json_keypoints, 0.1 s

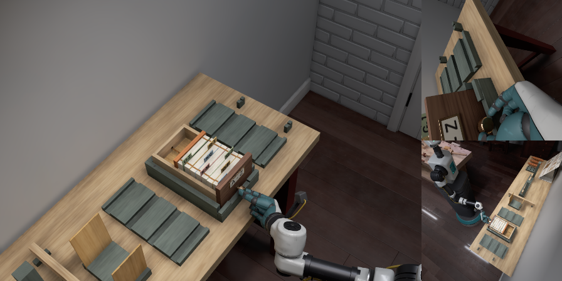R 544 -379 918, 95 -31 0, -21 -64 -74, 16, tips 15 25 124, 15 69 126, 6 43 73, -10 40 65, -21 39 58. Base. Camera 305 369 2123, 26 -58 -78, -94 -34 -6
{"arm": {"points": [429.9, -342.2, 918.7, 547.8, -367.4, 931.9, 540.3, -390.6, 905.0], "thumb": [15.5, 24.9, 124.5], "index": [15.4, 69.2, 125.7], "middle": [6.0, 43.2, 72.9], "ring": [-10.1, 40.5, 64.9], "little": [-21.4, 38.8, 57.8]}, "base": [0.0, 0.0, 0.000]}

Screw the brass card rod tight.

{"arm": {"points": [429.9, -340.9, 918.8, 549.2, -361.7, 925.6, 538.9, -393.8, 912.0], "thumb": [15.9, 24.6, 124.4], "index": [15.3, 69.1, 125.6], "middle": [5.7, 43.3, 73.2], "little": [-20.7, 38.9, 59.0]}, "base": [0.1, -0.2, 0.000]}
